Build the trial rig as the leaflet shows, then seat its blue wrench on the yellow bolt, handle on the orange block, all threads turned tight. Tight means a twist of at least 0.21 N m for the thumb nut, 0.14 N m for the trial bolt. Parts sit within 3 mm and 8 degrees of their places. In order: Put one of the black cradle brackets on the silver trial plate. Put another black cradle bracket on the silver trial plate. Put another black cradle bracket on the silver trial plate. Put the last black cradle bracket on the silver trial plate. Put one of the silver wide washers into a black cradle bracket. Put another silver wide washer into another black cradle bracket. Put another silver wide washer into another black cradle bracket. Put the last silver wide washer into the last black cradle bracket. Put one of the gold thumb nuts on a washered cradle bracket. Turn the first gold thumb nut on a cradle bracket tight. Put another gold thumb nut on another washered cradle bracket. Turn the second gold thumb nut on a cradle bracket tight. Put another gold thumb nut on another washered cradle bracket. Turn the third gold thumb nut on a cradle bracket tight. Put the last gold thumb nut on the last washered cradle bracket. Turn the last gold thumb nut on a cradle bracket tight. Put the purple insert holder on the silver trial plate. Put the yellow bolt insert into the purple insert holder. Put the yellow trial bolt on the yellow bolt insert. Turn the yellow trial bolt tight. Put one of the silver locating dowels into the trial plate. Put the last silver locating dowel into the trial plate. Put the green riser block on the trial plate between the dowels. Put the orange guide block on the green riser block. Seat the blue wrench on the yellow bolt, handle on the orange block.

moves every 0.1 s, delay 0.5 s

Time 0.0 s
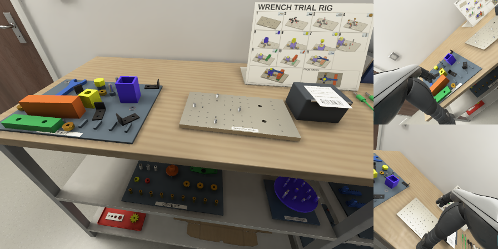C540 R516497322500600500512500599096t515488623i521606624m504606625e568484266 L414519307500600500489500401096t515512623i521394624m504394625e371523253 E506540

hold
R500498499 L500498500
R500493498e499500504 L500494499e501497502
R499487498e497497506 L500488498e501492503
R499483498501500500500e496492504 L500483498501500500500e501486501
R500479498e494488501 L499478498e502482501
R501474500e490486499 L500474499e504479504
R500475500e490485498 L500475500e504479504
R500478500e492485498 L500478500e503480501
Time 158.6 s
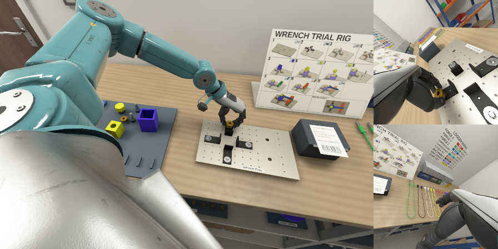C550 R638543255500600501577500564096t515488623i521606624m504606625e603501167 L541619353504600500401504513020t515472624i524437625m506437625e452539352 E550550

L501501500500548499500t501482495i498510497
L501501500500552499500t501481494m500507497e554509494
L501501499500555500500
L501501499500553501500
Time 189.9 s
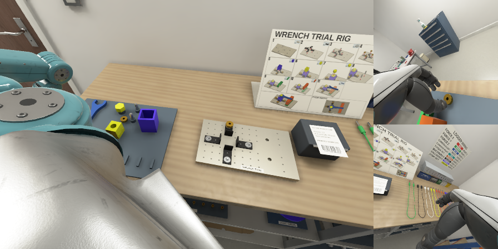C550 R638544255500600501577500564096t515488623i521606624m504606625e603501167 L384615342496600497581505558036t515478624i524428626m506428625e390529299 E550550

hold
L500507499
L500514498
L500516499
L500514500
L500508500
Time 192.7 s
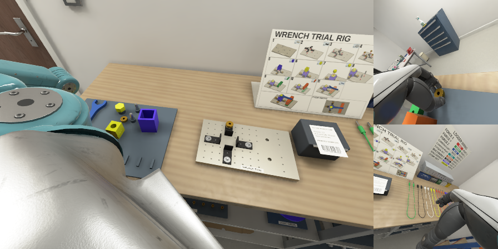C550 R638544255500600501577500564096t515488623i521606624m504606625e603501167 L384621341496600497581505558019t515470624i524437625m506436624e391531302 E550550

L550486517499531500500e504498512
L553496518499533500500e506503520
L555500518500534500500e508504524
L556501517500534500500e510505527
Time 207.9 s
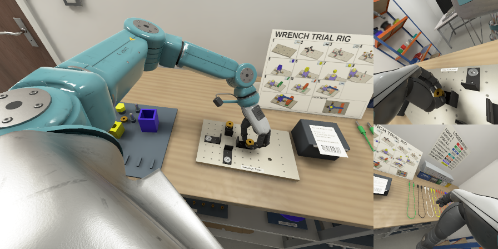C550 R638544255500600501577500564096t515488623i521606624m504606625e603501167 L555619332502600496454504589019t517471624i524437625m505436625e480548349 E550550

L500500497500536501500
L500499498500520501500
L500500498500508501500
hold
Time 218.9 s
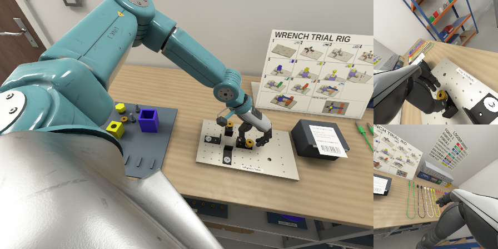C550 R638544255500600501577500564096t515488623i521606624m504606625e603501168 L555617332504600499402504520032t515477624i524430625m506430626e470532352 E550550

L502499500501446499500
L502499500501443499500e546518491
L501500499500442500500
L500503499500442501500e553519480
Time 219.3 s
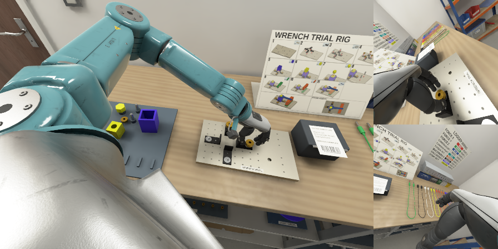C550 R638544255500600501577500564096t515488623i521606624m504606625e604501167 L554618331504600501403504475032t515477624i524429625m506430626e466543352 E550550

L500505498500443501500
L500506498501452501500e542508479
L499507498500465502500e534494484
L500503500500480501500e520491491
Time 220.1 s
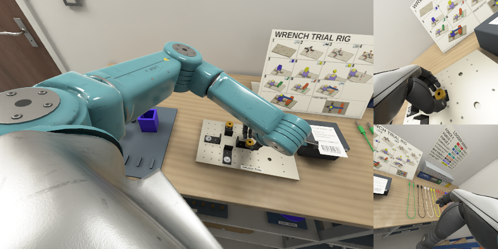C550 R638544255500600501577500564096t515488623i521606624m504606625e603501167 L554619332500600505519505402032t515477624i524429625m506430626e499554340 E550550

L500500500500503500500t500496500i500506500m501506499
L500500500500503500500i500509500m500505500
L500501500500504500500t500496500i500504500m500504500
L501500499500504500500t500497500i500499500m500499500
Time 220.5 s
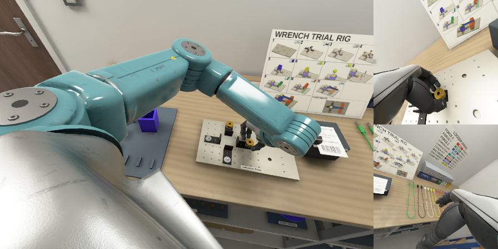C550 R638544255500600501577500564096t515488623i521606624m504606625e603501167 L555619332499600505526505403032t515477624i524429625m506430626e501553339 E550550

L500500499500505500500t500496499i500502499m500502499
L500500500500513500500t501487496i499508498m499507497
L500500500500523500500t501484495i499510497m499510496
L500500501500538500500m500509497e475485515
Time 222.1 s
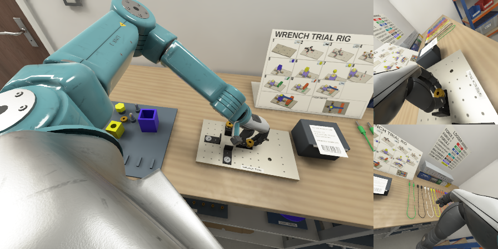C550 R638543255500600501577500564096t515488623i521606624m504606625e603501167 L554619332504600500400504496019t516471624i524437625m506437625e470534352 E550550

L501500498499509500500
L501500499500515500500
L501500499500522500500
L500500499499529500500
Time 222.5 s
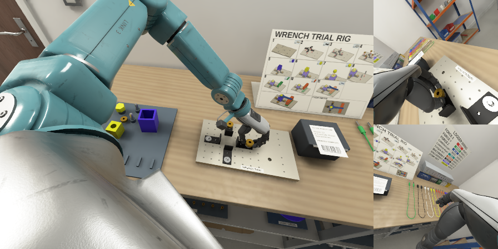C550 R638544255500600501577500564096t515488623i521606624m504606625e603501168 L554619332505600499403505525019t515471624i524437625m506437625e477525350 E550550

L500500499499535500500
L501500499500544500500
L501500499500551500500
L501500499499555500500
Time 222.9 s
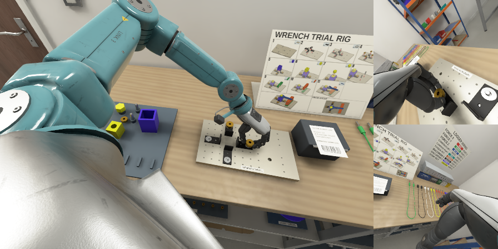C550 R638544255500600501577500564096t515488623i521606624m504606625e603501167 L555620332504600498411504545019t516472624i524437625m506437624e470538352 E550550

L501500499499558500500e559509477
L500500498500559500500
L500500498500558500500e559500467
L500500498500548501500
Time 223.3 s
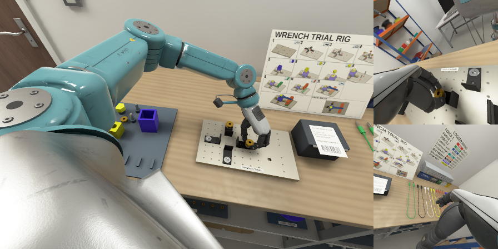C550 R638544255500600501577500564096t515488623i521606624m504606625e603501167 L555620332502600496453504588019t516471624i524437625m506437625e479549349 E550550

L500500498501537501500
L500500498501522501500
L500500499501509501500
hold
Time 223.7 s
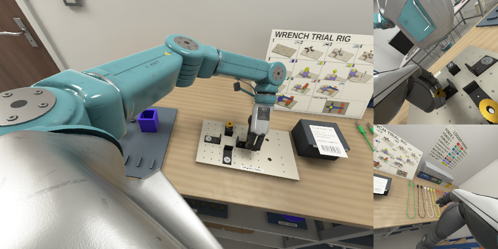C550 R638544255500600500577500564096t515488623i521606624m504606625e603501167 L555619332499600495534505594019t516472624i524437625m506437624e503551338 E550550

hold
L500500499501502500500t499485496i499507498m500505498
L500500499500503500500t500497500i500501500m500501500
L500500499500503501500t500501500i500499500m500499500
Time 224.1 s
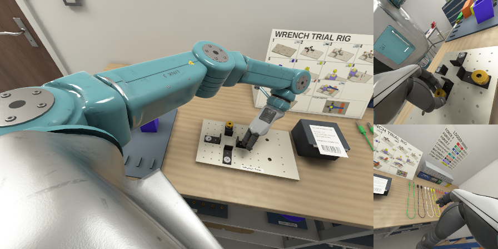C550 R638543255500600501577500564096t515488623i521606624m504606625e603501167 L555619332497600496564505576019t517472624i524437625m506438624e512552332 E550550

L500500499501501501500t500501500i500499500m500499500
L499498499501490500500t499501500i500498500m500498500
L499496500501476500500t499502500i500498500m500497500e482494517
L499494501500460500500t499503499i500496500m500496500e468493526
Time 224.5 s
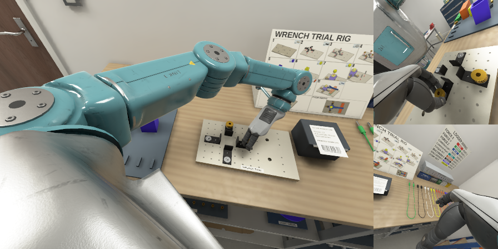C550 R638543255500600501577500564096t515488623i521606624m504606625e603501167 L555619332497600496566505575021t517472624i524436625m506437625e512551331 E550550

L499494501500449500500t500502499i500498500e453493533
L499496501500443500500m500498500e443494533
L499498501500442500500t499500500i499499500m500498500e440493528
L499499501499443500500m500498500
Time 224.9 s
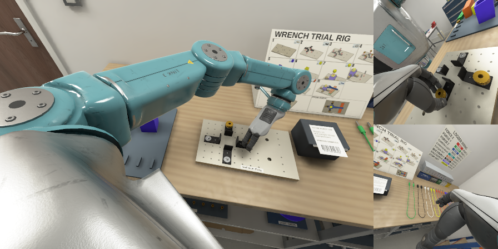C550 R638544255500600501577500564096t515488623i521606624m504606625e603501167 L555618331497600496554505584026t516476625i525434625m506435625e509551334 E550550

L499500500499445500500i500498500e447488515
L499500500500450499500i500499500
L500500500500457499500i500499500
L500499499500466499500e487476502
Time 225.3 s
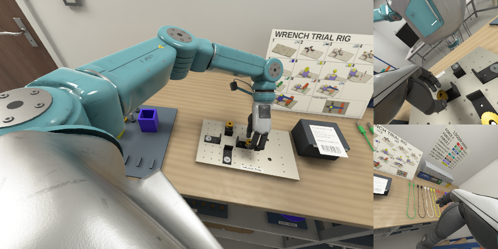C550 R638544255500600501577500564096t515488623i521606624m504606625e603501167 L555617332500600496479504598031t516478624i524432625m506432625e487547347 E550550

L500499500500473499500
L500500500500479499500e501479499
L500500499499483500500e501489499
L500500499499485500500e499498500
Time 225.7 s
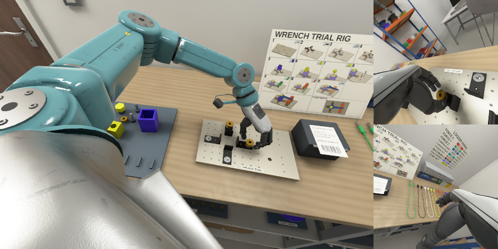C550 R638544255500600501577500564096t515488623i521606624m504606625e603501167 L555617332503600497419504558032t515477624i524430625m506430625e470541352 E550550

L499500499500485500500e494508501
L499500500500481501500e487520502
L500500501500474500500
L500501501501465500500
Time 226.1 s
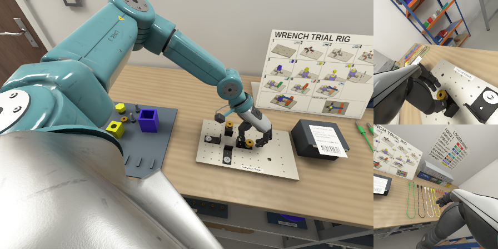C550 R638544255500600501577500564096t515488623i521606624m504606625e603501168 L555618332505600498404505529032t515477624i524430625m506430625e470533352 E550550

L501499501501458499500
L502498501501451499500e519520497
L501499501500446499500
L501500499500444500500e547517490
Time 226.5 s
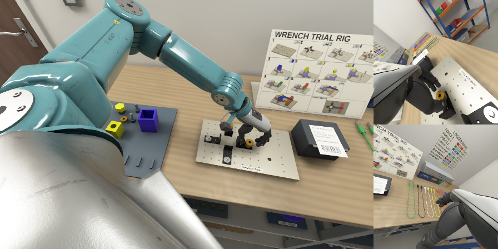C550 R638544255500600501577500564096t515488623i521606624m504606625e603501167 L554617331504600499400504501032t515477624i524430625m506430625e465539352 E550550

L501502499500443501500e555514485
L501503499501442501500
L500505499501444501500e549516477
L499506498501454502500e541505480
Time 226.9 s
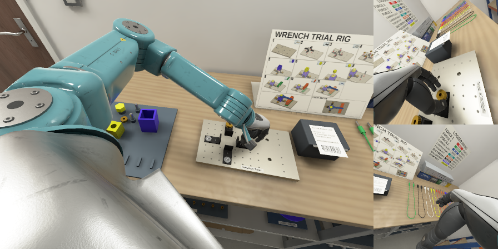C550 R638544255500600501577500564096t515488623i521606624m504606625e603501167 L555617332504600502422505437032t515477624i524430625m506430625e472549351 E550550

L500506498501467502500e531493485
L500503499500482501500e518492491
hold
hold
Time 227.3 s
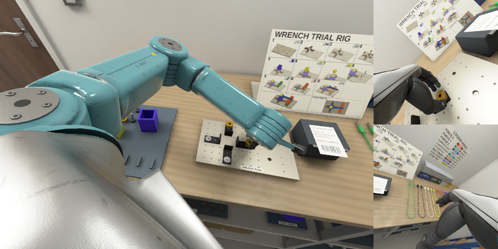C550 R638544255500600501577500564096t515488623i521606624m504606625e603501167 L555618332502600504495504400032t515477624i524430625m506430625e493556343 E550550

hold
L501501500500502500500t500499500i500502500m500502500
L500501500500503500500t500493500i500504500m500504500
L500500500500503500500t500491500
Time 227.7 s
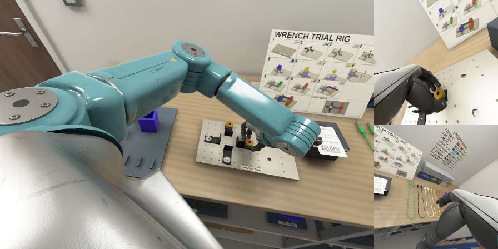C550 R638544255500600501577500564096t515488623i521606624m504606625e603501168 L555619332499600505526505403032t515477624i524430625m506430625e501554339 E550550

L500500500500503500500t500497500i500504500m500504500
L500500500500504500500t500502500i500504500m500504500
L500500500500506500500i500504500m500499500
L500500500500513500500t500491498i499502499m500503499
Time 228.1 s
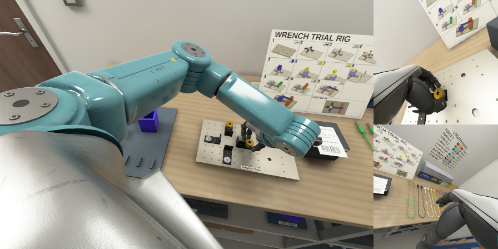C550 R638544255500600501577500564096t515488623i521606624m504606625e603501167 L555620332499600505523505403029t515476624i524432625m506432625e501554340 E550550

L500500500500523500500t501481495i499507498m500507497
L500500500500538500500t502478494i498509497m499510496e475485516
L500500501500551499500t501484496i499508498m499508497
L500500501500557499500t501483495i499509498m500509497e453481520
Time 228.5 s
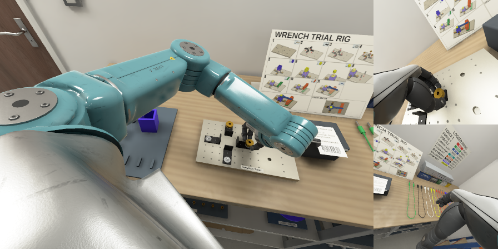C550 R638544255500600501577500564096t515488623i521606624m504606625e603501167 L555620332499600505517505402024t515474624i524435625m506435625e500553340 E550550

L500500501500558500500t502480494i499510497m500509497
L500500501500557500500t502477492m500510496e453482512
L501500501499556500500t502476491i498511496
L500500501499551500500
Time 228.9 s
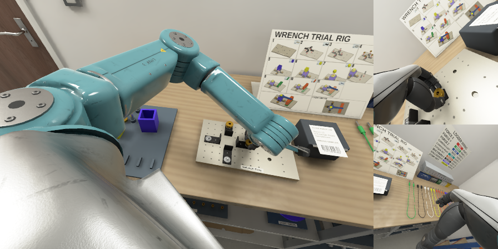C550 R638544255500600501577500564096t515488623i521606624m504606625e603501168 L555620332502600505466505406020t515470624i523436625m506436625e489548346 E550550

L500501500499545500500m500511496
L501501499499536499500e509473498
L501501498499528499500
L502500500500519500500e527469492
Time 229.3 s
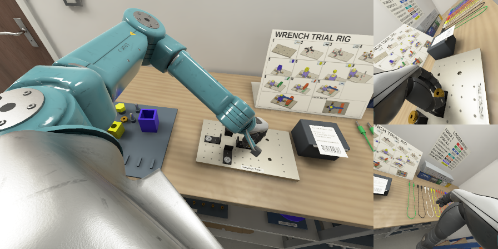C550 R638544255500600501577500564096t515488623i521606624m504606625e603501167 L555620331504600502407504462019t515470624i524437625m506436625e471540352 E550550

L502500501500511500500e512490497
L502500499500508500500
L502500499500509500500
L501500500499513500500
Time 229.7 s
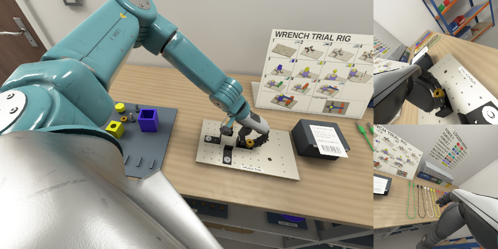C550 R638543255500600500577500564096t515488623i521606624m504606625e603501167 L554619331505600499402505517019t514470624i523437625m506436625e474527350 E550550

L501500500499520500500i499509497m500509496
L501500500499528500500
L501500500499535500500
L501500499499543500500e525522495
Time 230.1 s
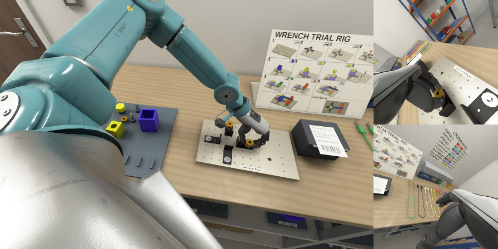C550 R638544255500600501577500564096t515488623i521606624m504606625e604501167 L555620332505600499405505531019t515471624i523437625m506437625e474530351 E550550

L501500499499550500500
L501500498499555500500
L501500498500557501500e560509477
L501500498500558501500
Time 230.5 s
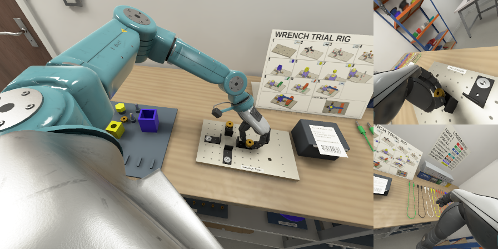C550 R638544255500600501577500564096t515488623i521606624m504606625e603501167 L555620332504600497424505565019t516470624i524436625m506436625e471544351 E550550

L501500498500558501500
L501500497499550501500
L500500497500538501500e534499476
L500499497500523501500
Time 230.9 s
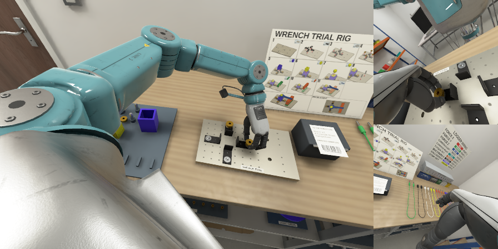C550 R638543255500600501577500564096t515488623i521606624m504606625e603501167 L555620332501600496490504599019t516470624i524436625m506436625e491550345 E550550

hold
hold
L499500498500502501500t500479493
L499500498500503501500t500490498i499504499m500504499
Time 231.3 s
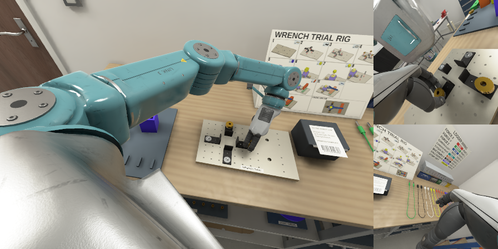C550 R638544255500600500577500564096t515488623i521606624m504606625e603501167 L555620332498600496558504582019t516470624i524436625m506436625e510552333 E550550

L500500498500503501500t500501500i500499500m500499500
L500499498500501501500
L499497498500490501500t500501500i500498500m500498500
L499495499500476501500t500501500i500498500m500498500
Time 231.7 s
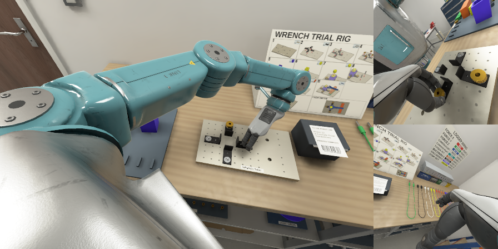C550 R638544255500600501577500564096t515488623i521606624m504606625e603501167 L555620332498600496565504576019t516470624i524436625m506436625e512551331 E550550

L499494500500460500500t499502499i500496500m500496500
L499495501500449500500i500498500e452494533
L498496501499443500500t500502499e443492533
L499498500499442500500e439492528
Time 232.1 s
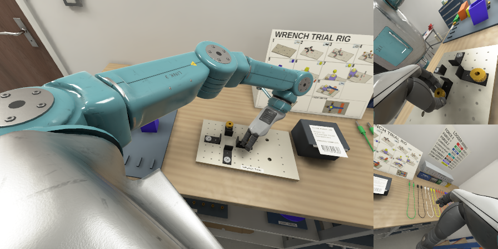C550 R638544255500600501577500564096t515488623i521606624m504606625e603501167 L555619332497600497563504578024t517473624i524434625m507435625e511551332 E550550

L499499500499443499500t499501501i500499500m500499500
L499500500500444499500e447488515
L500499500500450499500
L500499499499457499500e475478505
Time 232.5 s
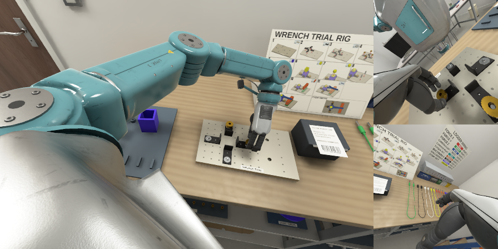C550 R638544255500600501577500564096t515488623i521606624m504606625e603501167 L555618332499600496499504600029t516475623i524431625m507431625e494549344 E550550

L500501499499465500500i500499500
L500500500500473500500e495477501
L500499499500480499500
L499500499499485499500e498491500
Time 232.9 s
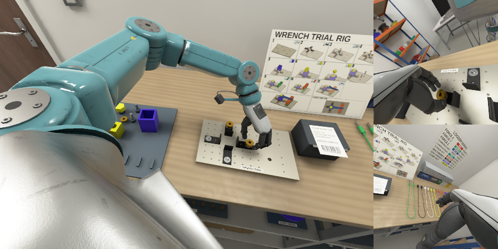C550 R638544255500600501577500564096t515488623i521606624m504606625e603501167 L555618332503600498428504569031t515477624i524430625m507430625e472544351 E550550

L500500500499487500500e497499500
L499501500500487501500e493509501
L500500500500481501500
L500501500500474500500
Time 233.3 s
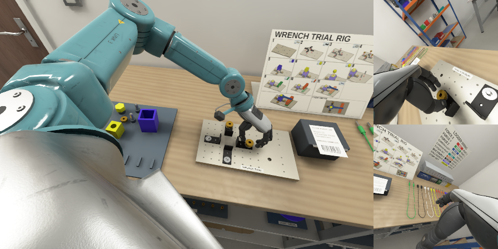C550 R638543255500600501577500564096t515488623i521606624m504606625e603501167 L555617332505600499406505534032t515477624i524430625m507430625e469534352 E550550

L501499501501466500500
L500499501501458500500
L501499501501450499500
L501499500501445499500
